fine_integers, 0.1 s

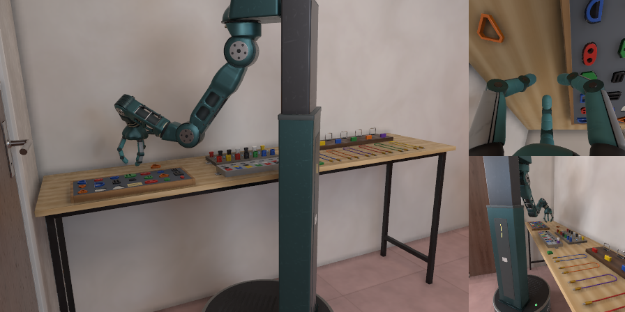R 550 -21 65, 16 0 -99, 3 100 0, 42, tips 0 -30 152, 25 15 152, -25 15 153. Base. Camera -294 1246 426, 30 -92 -24, -95 -31 -3
55042,-2111,6461,384,29788,26,4220,0,-2964,15211,2527,1459,15222,-2544,1469,15266,0,0,0

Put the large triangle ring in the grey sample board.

54211,-8458,6451,2464,29775,-178,4202,0,-2966,15206,2563,1422,15217,-2527,1475,15271,-3,1,2
